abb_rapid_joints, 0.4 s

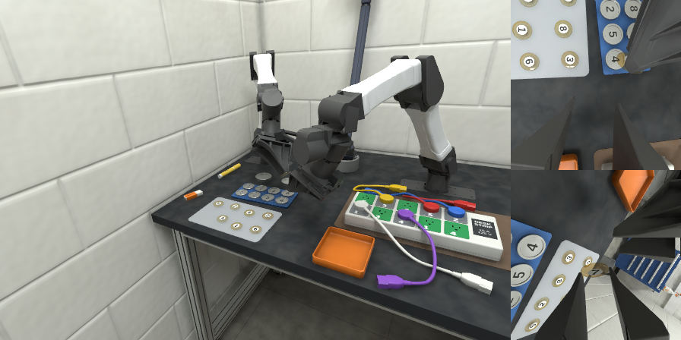R joints 34 -17 134 15 97 70, 349 -82 120, 68 30 -67, 37 65 66, 31. L joints 31 34 72 69 64 109, 393 -27 108, -15 -42 -90, -97 24 6, 48. Camera 1014 252 455, -77 -50 -40, -52 85 -7
T_ROB_R: MoveAbsJ [34.0,-17.0,134.2,15.2,97.4,70.1], vmax, fine, tool0;
T_ROB_R: g_MoveTo 31.2;
T_ROB_L: MoveAbsJ [30.6,34.2,71.5,69.2,64.0,108.9], vmax, fine, tool0;
T_ROB_L: g_MoveTo 48.0;

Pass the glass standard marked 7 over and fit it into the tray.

T_ROB_R: MoveAbsJ [34.0,-17.0,134.2,15.2,97.4,70.2], vmax, fine, tool0;
T_ROB_R: g_MoveTo 29.9;
T_ROB_L: MoveAbsJ [32.8,34.2,71.6,68.2,62.8,108.2], vmax, fine, tool0;
T_ROB_L: g_MoveTo 48.3;
